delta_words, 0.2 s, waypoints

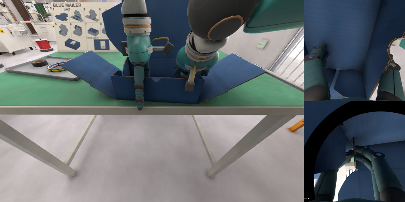R 127 153 325, 20 70 68, -96 -1 29, 0, tips 0 -7 145, 12 7 147, -12 8 146. L -30 178 271, 1 100 -2, -2 -2 -100, 126, tips 0 73 146, 12 -74 147, -12 -74 147. Base. Head 0 40. Camera 196, 0 64 77, 100 0 0

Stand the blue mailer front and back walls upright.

R left 1 down 3 tipnear 1t500521488i500479488m500485493 L left 6 up 17 near 3 tipnear 2 ccw 1 close 6t500501500i500512500m500513500 B500500500 E501500
